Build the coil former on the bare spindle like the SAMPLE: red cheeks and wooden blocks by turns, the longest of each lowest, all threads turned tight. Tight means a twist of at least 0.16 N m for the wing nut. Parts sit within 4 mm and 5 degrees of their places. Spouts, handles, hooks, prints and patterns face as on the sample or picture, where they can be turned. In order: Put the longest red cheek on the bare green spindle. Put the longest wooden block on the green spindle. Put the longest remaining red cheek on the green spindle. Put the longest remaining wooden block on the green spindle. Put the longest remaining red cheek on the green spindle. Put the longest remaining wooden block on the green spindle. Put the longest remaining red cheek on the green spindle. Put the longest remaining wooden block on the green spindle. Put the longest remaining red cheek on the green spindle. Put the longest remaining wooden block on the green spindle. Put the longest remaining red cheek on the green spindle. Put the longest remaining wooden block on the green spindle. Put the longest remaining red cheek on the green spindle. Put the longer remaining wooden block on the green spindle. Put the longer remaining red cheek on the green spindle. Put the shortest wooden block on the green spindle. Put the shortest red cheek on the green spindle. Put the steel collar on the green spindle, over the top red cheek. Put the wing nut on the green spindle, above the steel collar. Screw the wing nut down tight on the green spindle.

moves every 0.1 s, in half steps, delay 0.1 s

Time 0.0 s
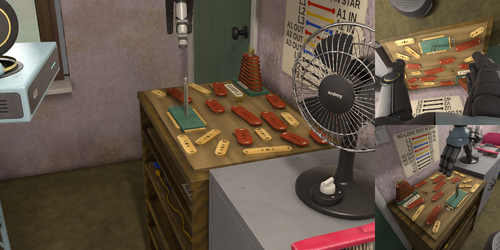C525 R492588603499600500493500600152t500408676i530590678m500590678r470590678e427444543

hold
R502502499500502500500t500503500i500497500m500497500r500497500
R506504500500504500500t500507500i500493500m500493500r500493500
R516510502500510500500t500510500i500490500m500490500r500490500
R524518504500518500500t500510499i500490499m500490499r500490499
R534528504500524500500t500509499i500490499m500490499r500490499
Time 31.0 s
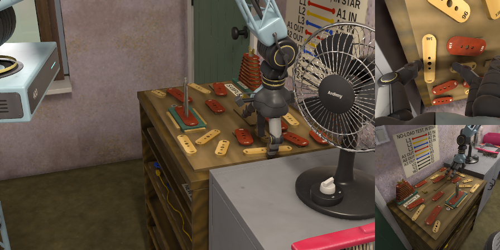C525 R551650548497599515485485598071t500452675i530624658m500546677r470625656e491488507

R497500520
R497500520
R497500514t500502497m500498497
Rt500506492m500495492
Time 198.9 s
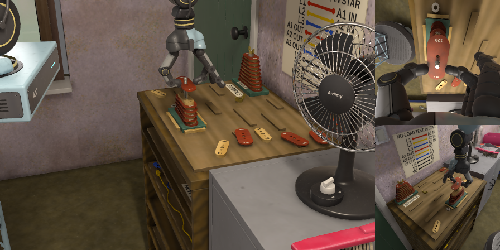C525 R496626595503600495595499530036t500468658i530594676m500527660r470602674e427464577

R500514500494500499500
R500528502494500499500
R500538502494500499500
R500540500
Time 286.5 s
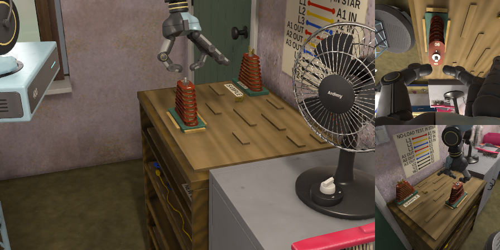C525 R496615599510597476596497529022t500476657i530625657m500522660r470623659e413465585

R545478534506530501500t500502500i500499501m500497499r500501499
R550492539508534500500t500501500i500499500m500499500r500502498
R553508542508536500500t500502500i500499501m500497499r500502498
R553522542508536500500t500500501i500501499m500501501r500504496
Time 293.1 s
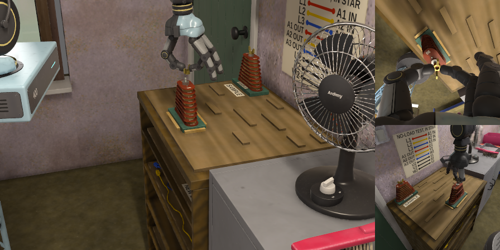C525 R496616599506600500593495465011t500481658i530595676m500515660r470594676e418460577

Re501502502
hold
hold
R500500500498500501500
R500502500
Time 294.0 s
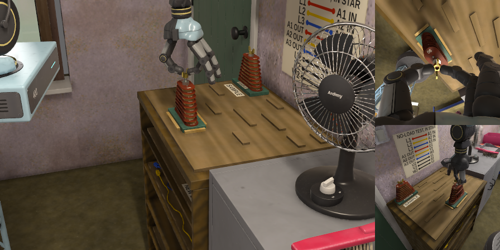C525 R495618599504600498593495465011t500481658i530595676m500515660r470594676e418462579

R500512500
R500500500
hold
hold
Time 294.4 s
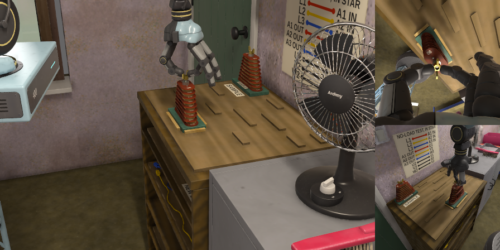C525 R495620599504600498593495465011t500481658i530595676m500515660r470594676e419462579

hold
hold
hold
R500500498500528500500
R500500498500560500500
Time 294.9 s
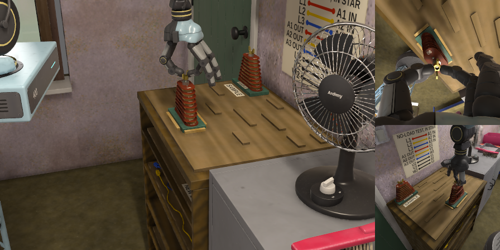C525 R495620599504600498591495459011t500481658i530595676m500515660r470594676e418463580

R500500498500584500500
R500500498500596500500
R500500498498596500500e463536550
R500500500498588500500t500505498m500493497
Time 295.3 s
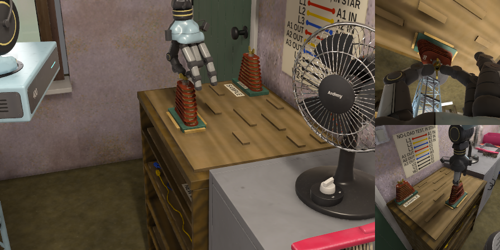C525 R495620599502600496555495417011t500481658i530595676m500515660r470594676e414467586

R500500500500560500500t500502499m500497499
R500500500500528500500t500499500m500500499
Rm500501500
Rt500499500
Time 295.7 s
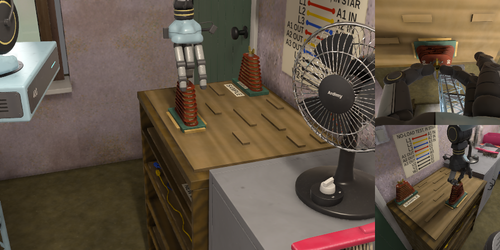C525 R495620599501600494522494403011t500481658i530595676m500515660r470594676e410472593

Rt500498500m500502500
Rt500497500i500504498m500503500r500504498
Rt500494500i500514493m500506500r500513494
Rt500492500i500517491m500509500r500520489
Ri500516490m500508500
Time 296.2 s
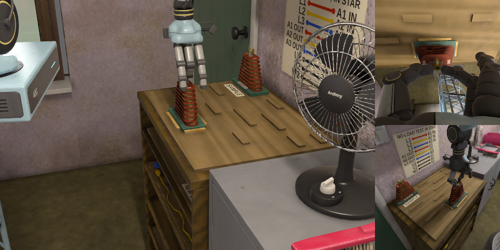C525 R495620599501600494523494403018t500478658i530599674m500519660r470599674e410472593

Ri500514490r500515490
Ri500513490r500511492
Rr500509493
Ri500505495
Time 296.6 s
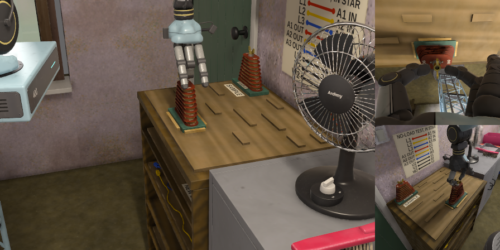C525 R495620599501600494523494403031t500472658i530621660m500526660r470620661e410472593

Ri500502498r500503497
R500494498
R500488498
R499482498
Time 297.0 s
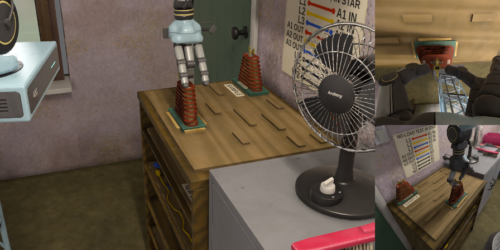C525 R495619599501600494523494403032t500471658i530624657m500527660r470624658e409472592

R500482500e488494497
R500486500e490496498
Re494498499
hold
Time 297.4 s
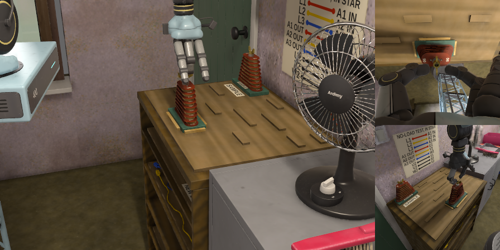C525 R495616599501600494523494403032t500471658i530625657m500527660r470624657e408470591

hold
hold
Rt500496505m500504504
Rt500481516m500520515
Rt500457521m500543520
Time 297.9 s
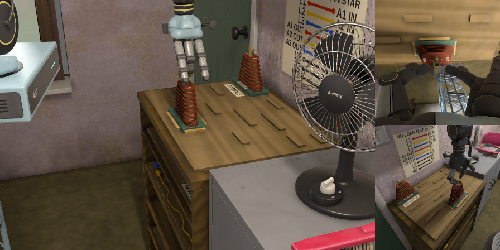C525 R495616599501600494523494403043t500466664i530625657m500533666r470624657e408470591

Rt500444513m500555513
Rt500455503m500538504
Rt500474497m500523497
Rt500489497
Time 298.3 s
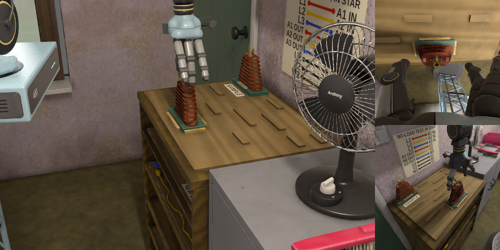C525 R495616599501600494523494403150t500412677i530625657m500585680r470624657e408470591

hold
Rt500499499m500501499
R500500500504498501500t500503500m500496500
R500500500510496502500t500507500m500492500
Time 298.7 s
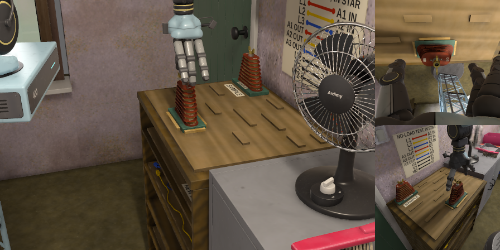C525 R495616599501600495524495403152t500409676i530625657m500588678r470624657e408470591

R500498498510490502500t500509500m500490500
R500498498506482501500t500510500m500490500
R500498502502472500500t500509499m500490499
R500500500500466500500t500508500m500490500
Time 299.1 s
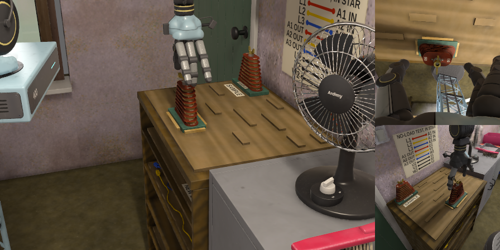C525 R495616599500600500535500406131t500421676i530625657m500575678r470624657e412467587

R500500498500464500500t500506500m500490500
R500498498500462500500t500506499m500489500e511492490
R500498500500462500500t500507499m500488500
R500500500500462500500t500508499m500488500
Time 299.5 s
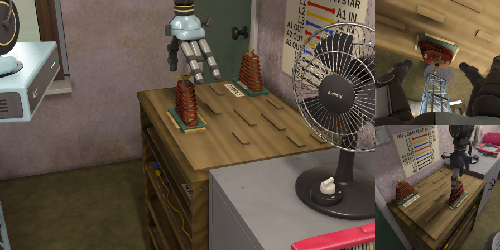C525 R495616599500600500559500419110t500428676i530625657m500562678r470624657e414465584

R500500498500464500500t500508500m500489500
R500500498500464500500t500508500m500489500
R500500500500464500500t500509500m500489500
R498500501500462500500t500510500m500488500
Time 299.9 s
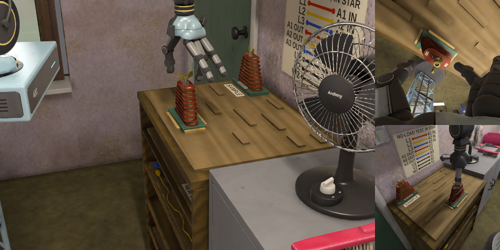C525 R495616599500600499578500438088t500437676i530625657m500548678r470624657e417463581

R500498500500462500500t500510500m500490500
R500498500500464500500t500510500m500495500
R500500498500464500500t500509500m500496500
R500500498500464500500t500510500m500498500
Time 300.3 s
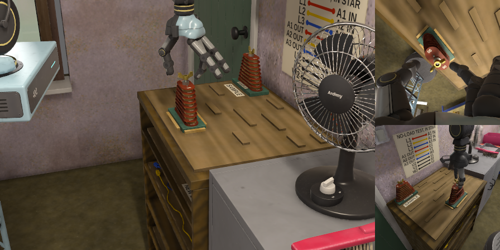C525 R495616599500600499591500458070t500447676i530625657m500540678r470624657e419461578

R500498500500462500500t500511500e509496488
R500498500500464500500t500504500i500499501m500493499r500500501
R498500500500464502500i500501500m500499500
R500500498500464502500t500502500m500501500
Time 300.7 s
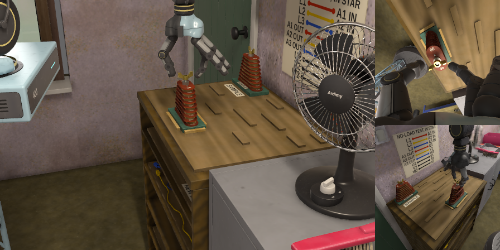C525 R494616599500600499599500486057t500455676i530625657m500535678r470625657e422460575

R502500499500462500500t500504500
R500500500500462500500
R498500500500466500500t500503500r500501499
R500500500500472500500
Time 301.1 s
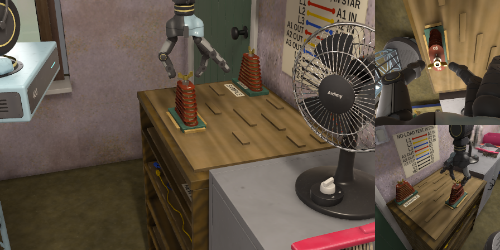C525 R495616599499600499599501510056t500458676i530624658m500538678r470624657e424459573

R500500500500480500500
R500498500500490500500
R500498500500496500500
hold
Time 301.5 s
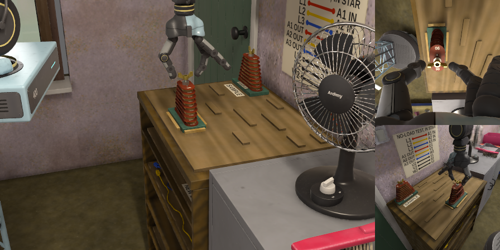C525 R495616599500600499597501522056t500459676i530624658m500538678r470625657e425458571

hold
R499500481500496500500
R495498462500492500500
R480498448502486500500e497478470
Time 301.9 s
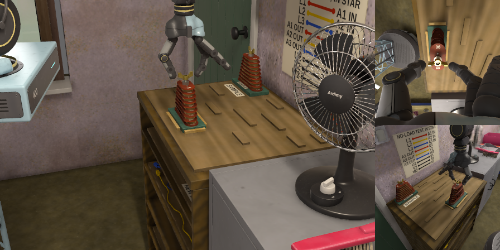C525 R495616597500600499597501524056t500459676i530624658m500538678r470625656e426458570

R464498448502484500500e489474468
R445500466500482500500e480474472
R438500491498480500500
R444500519498478500500
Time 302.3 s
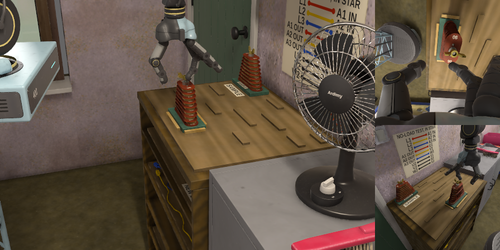C525 R486616588500600500593500536056t500459676i530624658m500538678r470625656e424453564

R460500537500478502500
R487500550500480502500
R514500553500480502500
R541502543500478500500
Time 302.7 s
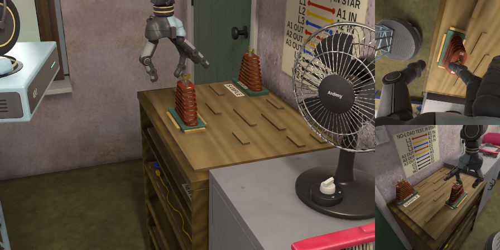C525 R481616597500600499586501551053t500459676i530624658m500536678r470625656e421452565

R561502521500478500500
R567502488500478500500m500503501
R559500461500480500500m500503501
R535500443502480500500m500503501
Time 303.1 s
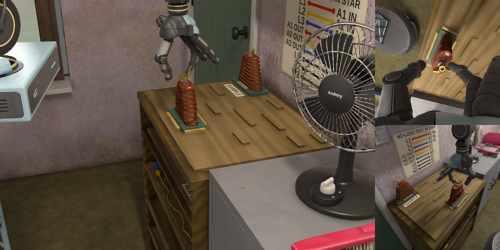C525 R492616597499600499577501564055t500459676i530624658m500537678r470625656e429455565

R510500435502480500500
R481500437500480500500
R458500454500480500500m500498499e484478475
R446500484500480500500e474482487
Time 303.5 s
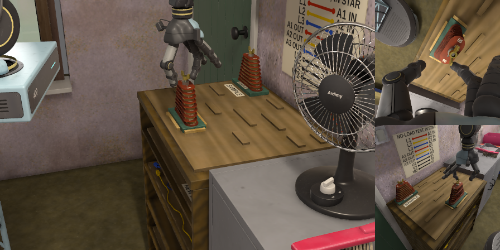C525 R491616585499600500567500574060t500459676i530624658m500543679r470625656e430452557

R446500511498480500500m500495499
R462500536498478500500m500495499
R482500553500478500500m500495499
R513502557500478502500
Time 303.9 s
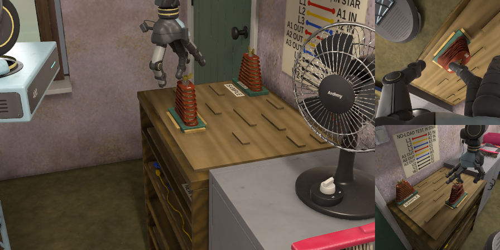C525 R483616589500600500557500582054t500459676i530624658m500537678r470625656e427450557

R542502548500478502500
R560502523500478500500
R567500496500480500500m500503501
R560500468500480500500m500504501
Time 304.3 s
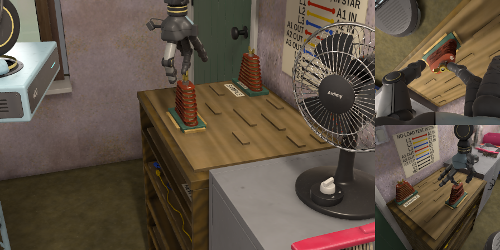C525 R493616596499600499542501591053t500459676i530624658m500535677r470625656e433455560

R544500447500480500500m500504501
R514500437500480500500
R486498439500480500500
R461498459500480500500
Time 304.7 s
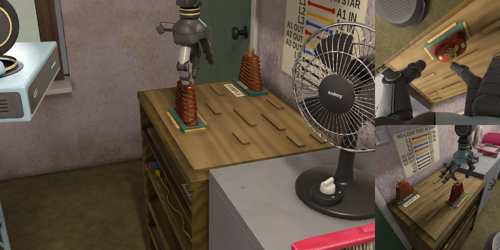C525 R498616587499600499529501596059t500459676i530624658m500541679r470625656e438454555

R450500477500480500500
R463500493m500496500
R482500498500494500500m500495500
Rm500497500
